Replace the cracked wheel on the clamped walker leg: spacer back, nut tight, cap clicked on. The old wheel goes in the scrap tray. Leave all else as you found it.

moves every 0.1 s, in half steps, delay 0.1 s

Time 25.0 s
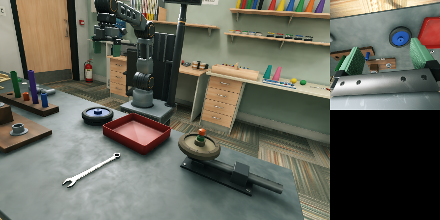C522 R441529461501600500592500460094e473497536

hold
B500500504
B500500514
B500500528
R502500500 B500500543
B500500555
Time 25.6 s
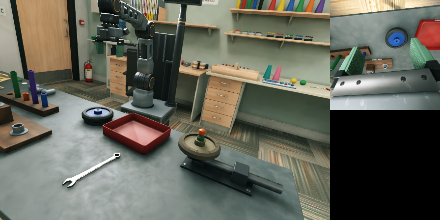C522 R444529459501600500593499463094e474497536

B500500564
B500500570
R502500500 B500500574
B500500575
B500500574
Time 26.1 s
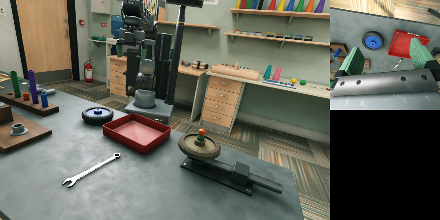C522 R473529452500600500599500489094e480497535

B500500570
B500500564
B500500555
B500500543
R498500498 B500500530
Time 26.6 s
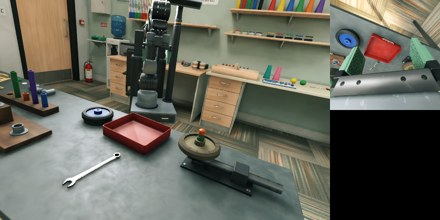C522 R498529453500600500599500513094e486497534

B500500516
R496500498 B503500506
R498500500 B512500506
B524500513
B537501522
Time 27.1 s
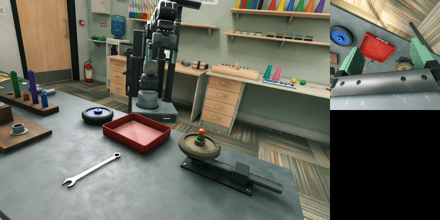C522 R503528452500600500598500517094e488497533

B548501529
R502500498 B556502533
B561502536
B564502538
B564502536
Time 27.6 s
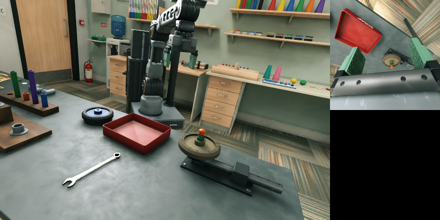C522 R523528426500600500596500529094e496497508

B561502535
B555502532
B546502527
B536501521
B524501512
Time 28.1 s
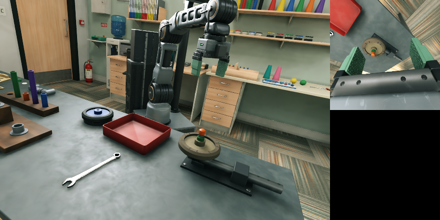C522 R543529405500600501592500540094e509497480

R498500500 B512500505
hold
hold
hold
R500500500
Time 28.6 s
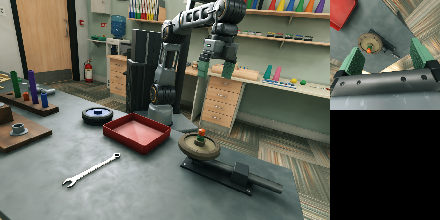C522 R548529400500600501591500542094e512497474

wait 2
R497508488500502500460
R493518475500504500460
R487536451500508500460
R481548432500510500500
R477560416500512500460
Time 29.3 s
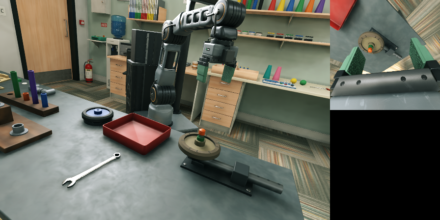C522 R547532394500600501592500539089e514497471

R476562412498514500460
R477560416498514500463
R479554422498512500500
R484542441498508500500
R490526463498506500500
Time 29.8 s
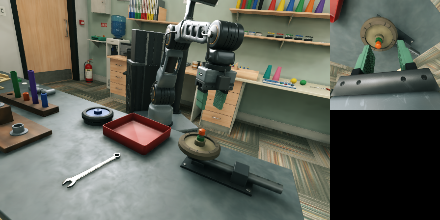C522 R541548372500600501596500528044e517502453

R496510484
hold
hold
hold
R495514494
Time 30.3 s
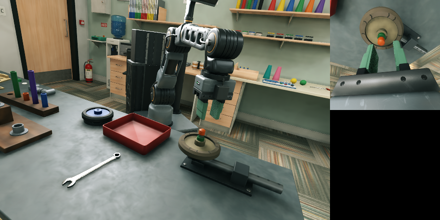C522 R539552367500600500597500526034e517504449

R491530489500502500500
R489540487
R491544489500502500500
R495540494
R500532498
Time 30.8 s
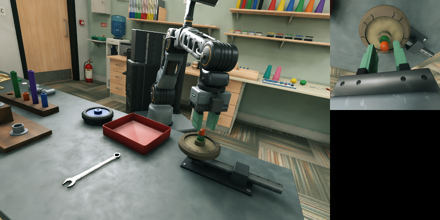C522 R537561365500600500597500524034e517505447

R500518500
hold
hold
R500498500500500500466
hold
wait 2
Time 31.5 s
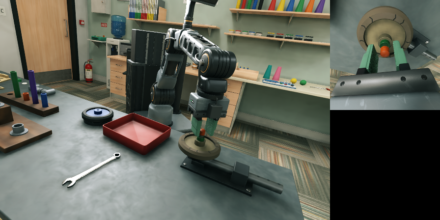C522 R537564365500600500597500524034e517505447

hold
hold
hold
hold
hold
hold
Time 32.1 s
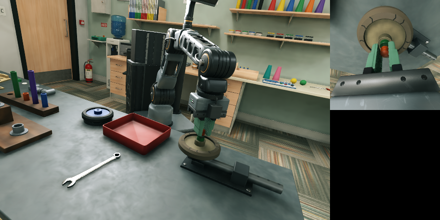C522 R537564365500600500597500524017e517505447

R502494502
R500486502
R500478502
R500468502
R500462502
R502484498
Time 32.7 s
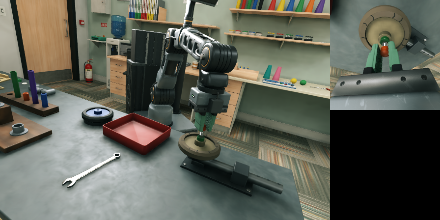C522 R537559365500600499597500524017e517505447

R500494498
hold
R498500500
hold
R498498500
R490494497
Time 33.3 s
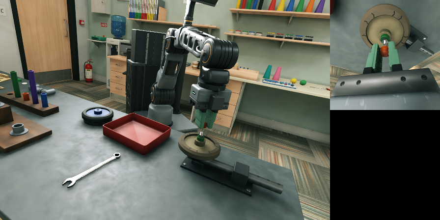C522 R537558365500600500597500524017e517505447

R475490493500502500500
R448492486
R421494476
R402498472
R396502471
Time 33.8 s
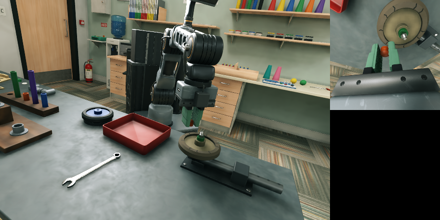C522 R524556361501600500597499524017e514506445

R394504469500500502500
R396510471
R404530472
R415552475
R438578483
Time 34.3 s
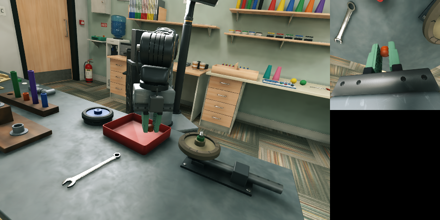C522 R497560353500600500597500524017e505510438

R461596490
R481602494
R494596497
R500574500
R502550502
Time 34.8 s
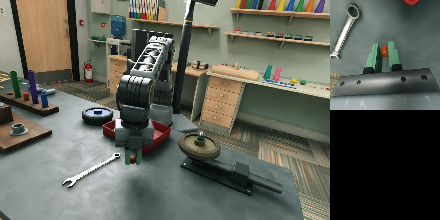C522 R489585351500600500597500523017e501515433

R502532502
R502520500
R500510500
hold
hold
R498502500500500500513
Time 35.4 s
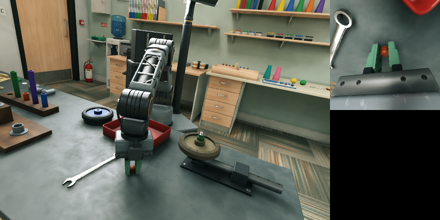C522 R490591351500600500597500523017e501516431

hold
hold
R500500500
hold
hold
R500492500
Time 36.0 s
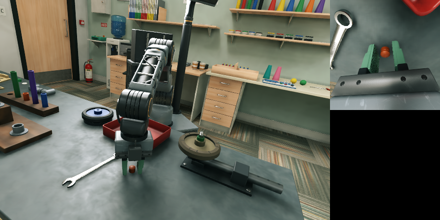C522 R489592351500600500597500523030e501516431

R502480500
R498462502500512500504
R490446505500534500500
R467444514500558500500
R436460525500578500500
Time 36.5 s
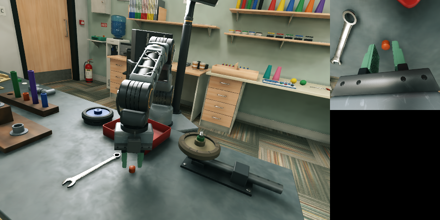C522 R489586351500600500599500517030e501515433

R423486530500584500500
R431508528500574500500
R454522519500556500500
R477526511500536500500
R492520503500520500500
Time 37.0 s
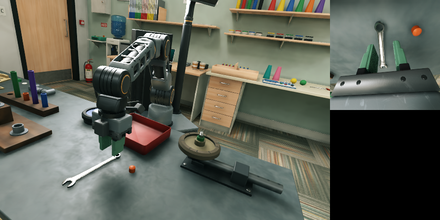C522 R473581358500600500586500449034e495512437

R498508500
R500502500500502500500
hold
hold
R495506494
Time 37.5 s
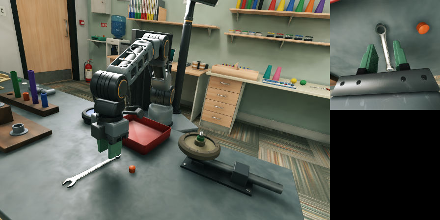C522 R472584358500600500581500441034e495513437

R489514489
R486524485
R489530489
R493530495
R498524498
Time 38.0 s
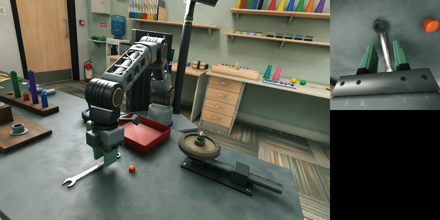C522 R469590356500600500581500441034e493516434

R500514500
hold
hold
R502498500500500500466
hold
hold
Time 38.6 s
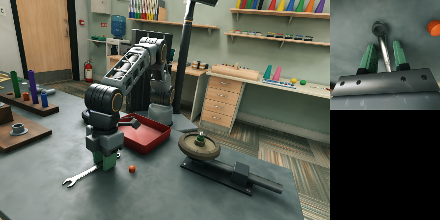C522 R469592356500600500581500441034e493516433

hold
hold
hold
hold
hold
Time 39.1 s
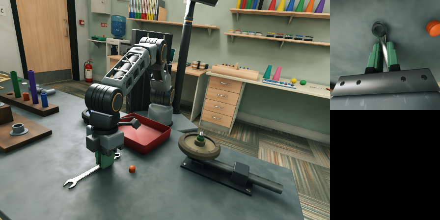C522 R469592355500600500581500441012e493516433

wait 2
R500486500
R500468500
R500440500500498500500
R502418500
R508402499500496500500
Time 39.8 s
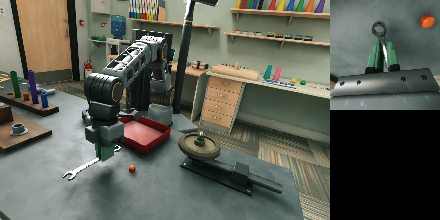C522 R469583355500600500581500442012e493515434

R520398500500494500500
R548408499500494500500
R574424498500494500500
R594454498500494500500
R604478499500494500500
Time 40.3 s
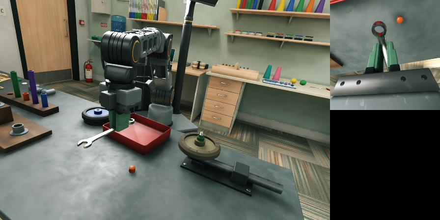C522 R481559355500600500584500446012e498511438

R610492498500494500500
R612498498500494500500
R612500498500494498500
R610500498500494498500
R606500499
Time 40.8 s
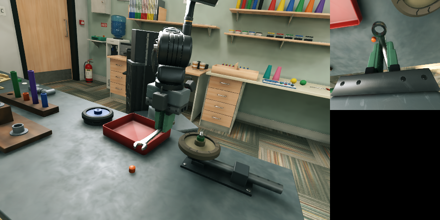C522 R511558355500600500587500451012e508509440

R600504497500496500500
R578512498500494500500
R552520498
R524522499
R508522501
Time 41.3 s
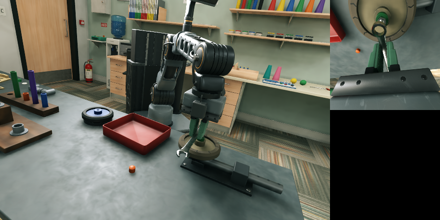C522 R532561355500600500589501454012e516511438

R500514500
R498504500
hold
R500500500
hold
R500504500
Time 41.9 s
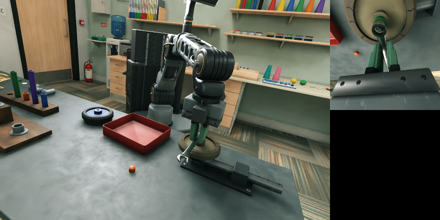C522 R532563355500600500589500454012e517511438

R500508500
R500508500
R500506500
hold
hold
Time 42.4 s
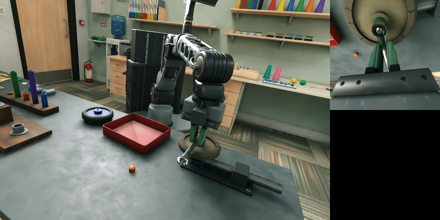C522 R532565355500600500589500454012e517511438

R500500500
hold
R500500500
R500504500
R500506500498498498500
R502504500498494498500
R502500500500492500500
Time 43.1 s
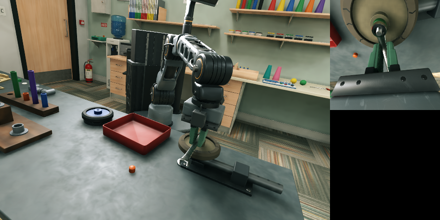C522 R532566355501600500589499455012e517511438

R504500498500488502500
R504500498500484500500
R506500497500482500500
R506500497500482500500
R504500500500486500500
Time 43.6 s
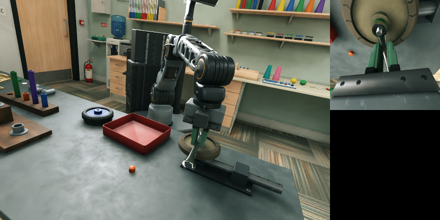C522 R533566354500600500593500464012e517511437

hold
R502500500
hold
R502500500500494498500
R504500500500488498500
R508500497502480498500
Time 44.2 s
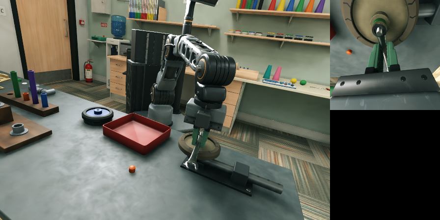C522 R533566354500600499594500467012e517511437

R510500497502472498500
R512500497502468498500
R514500498500466498500
R514500498500464500500
R512500499502466500500
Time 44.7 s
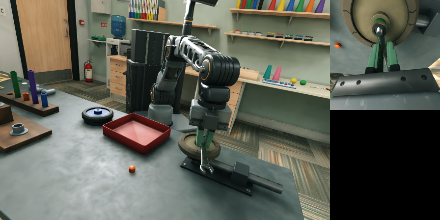C522 R536566354500600499600500491012e518512437

R512500501502468500500
R510500501500470500500
R508500501500474498500
R506500501500482498500
R502500500500488500500
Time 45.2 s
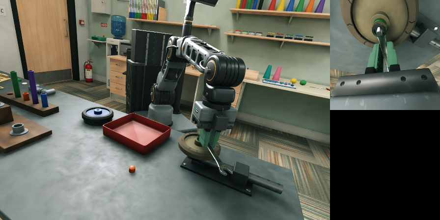C522 R539566354501600500598499519012e519513436

R500500500500496500500
R498500500500502500500
hold
hold
R498490500
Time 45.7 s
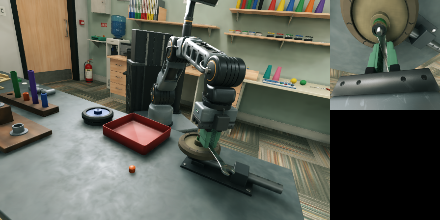C522 R539566354501600500598499521012e519513436

R498482500
R498474500
R498472500500502500500
R490470501500506500500
R478472500500510500500
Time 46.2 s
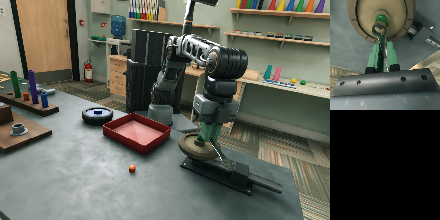C522 R539561354501600500598499519012e519512436

R452480501500514500500
R430490502500518500500
R408494502500524500500
R396498503500526502500
R392500504500528502500
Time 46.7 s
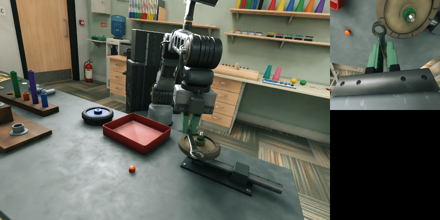C522 R521557354501600500600499503012e514510438

R392500504500528500500
R390500504500528500500
R390500504500528500500
R392504504500528502500
R394512503500528502500
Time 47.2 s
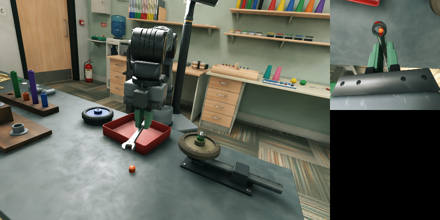C522 R492557355501600500597499477012e503510439

R402532503498528500500
R416556501498528500500
R442582500500528502500
R466596500500526502500
R486598502500524500500
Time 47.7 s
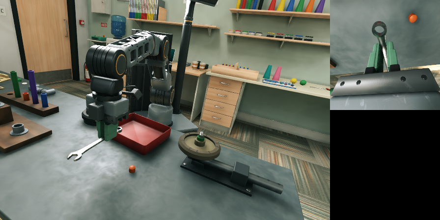C522 R470572355500600500588500452012e494513436

R496588500500522500500
R502566500
R502544500
R502528502
R500518500
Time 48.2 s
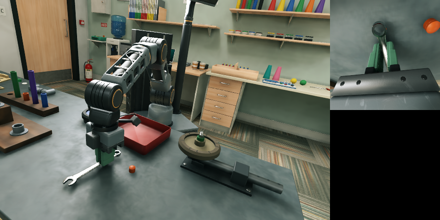C522 R469590355500600500581500442012e493516433

R500508500
R500502500500502500500
hold
hold
R500502500500500500518
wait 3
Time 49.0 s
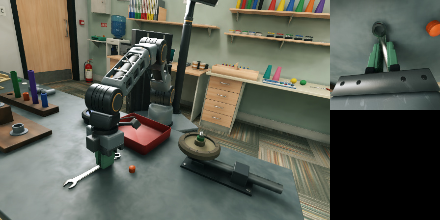C522 R469592355500600500581500441012e493516433

hold
hold
hold
hold
R500496500
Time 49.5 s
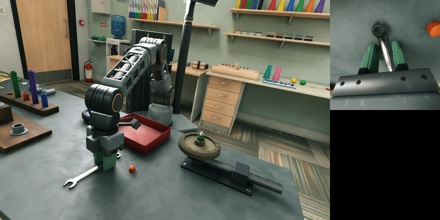C522 R469592355500600500581500441030e493516433

R500486500
R500472500500502500492
R500450500500512500500
R502428500500522500500
R506410501500532500500
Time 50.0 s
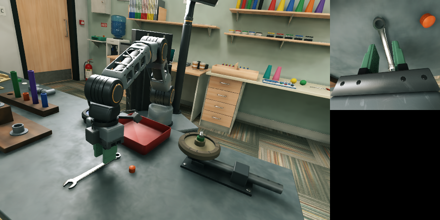C522 R469584355500600500577500437028e493515434

R514404502500538500500
R535410504500542500500
R559422508500542500500
R579446509500542500500
R594470512500542498500
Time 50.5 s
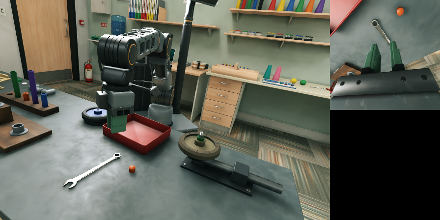C522 R479561357500600500550500413022e497511439

R600488513500542498500
R602496513500542500500
R604500513500542500500
R602500513500544498500
R602498513500544498500
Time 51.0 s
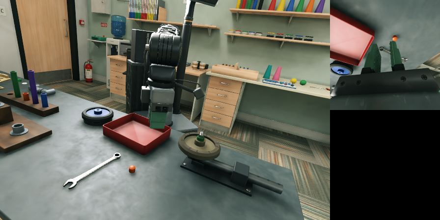C522 R506559360500600500513500401022e507506445

R602500513500542500500
R600502511500540500500
R594502512500538498500
R576512510500534498500
R553522508500526498500
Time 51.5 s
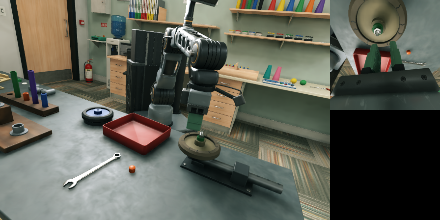C522 R530559364500600500479500402022e515505447

R526534503500514500500
R508538499
R500526500
R498510500
R500500500
